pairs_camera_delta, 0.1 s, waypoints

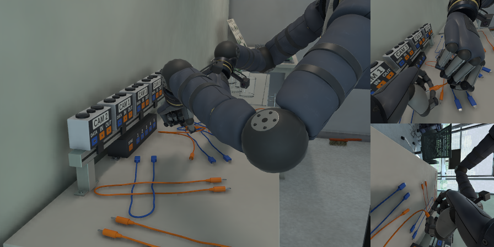R 44 -15 967, -64 77 -1, 36 29 -89, 12, tips 17 28 107, 17 66 108, 6 44 74, -10 40 66, -22 39 60. L 8 21 958, 28 84 47, 42 33 -84, 0, tips 18 -35 106, 19 -56 108, 7 -45 63, -10 -43 56, -22 -42 51. Base. Camera 397, 1 -95 -31

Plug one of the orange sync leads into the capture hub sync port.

R: position x=-1 y=+3 z=-5 rotation rx=-0.1 ry=+0.0 rz=+0.1 grip=-1 thumb thumb_x=+0 thumb_y=+0 thumb_z=+0 index index_x=+0 index_y=+0 index_z=+0 middle middle_x=-1 middle_y=+0 middle_z=+0 ring ring_x=+0 ring_y=+0 ring_z=+0 little little_x=+0 little_y=+0 little_z=+0 | L: position x=+0 y=+3 z=+1 rotation rx=-0.2 ry=+2.8 rz=+1.1 grip=-1 thumb thumb_x=+0 thumb_y=-3 thumb_z=-1 index index_x=+0 index_y=+3 index_z=-1 middle middle_x=+0 middle_y=+0 middle_z=+1 ring ring_x=+0 ring_y=+0 ring_z=+0 little little_x=+1 little_y=+0 little_z=+1 | base forward=+0 left=+0 turn_left=+0.0
